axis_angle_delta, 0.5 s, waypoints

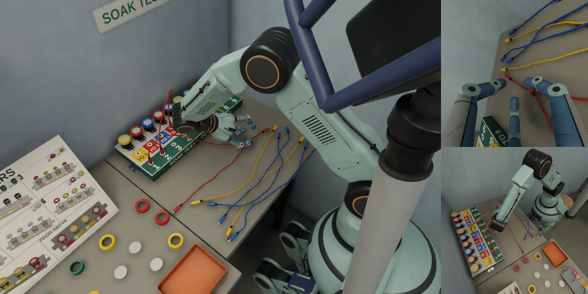R 376 -85 61, -41 -72 -56, 29 48 -83, 35, tips 0 -25 147, 23 13 147, -23 13 147. Base. Camera -1 489 781, 43 -49 -76, -77 -64 -3

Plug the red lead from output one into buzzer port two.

position: 0.8 -0.5 -0.1; rotation: 0.87 -0.49 0.01 32.7; gripper: 3.5; thumb: 0.0 0.0 0.0; index: 0.0 0.0 0.0; middle: 0.0 0.0 0.0
base: 0.0 0.0 0.0
